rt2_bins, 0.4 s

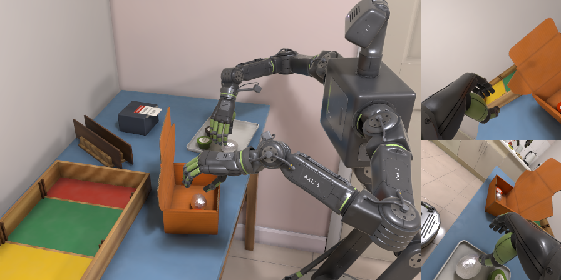R 404 -245 103, 1 0 -100, 39 92 0, 68, tips 15 5 124, 21 88 125, 4 88 126, -13 89 122, -28 90 109. L 534 274 279, 45 -15 -88, -84 27 -47, 32, tips 15 -23 124, 21 -71 125, 4 -71 125, -12 -71 122, -27 -73 109. Base. Camera 581 1248 996, -7 -85 -52, -100 8 -1

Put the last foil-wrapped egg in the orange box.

0 111 91 113 127 129 163 73 128 128 128 128 128 128 128 128 128 128 128 128 128 128 128 128 127 128 128 128 128 167 128 128 128 128 128 128 128 128 128 128 128 128 128 128 128 128 128 128
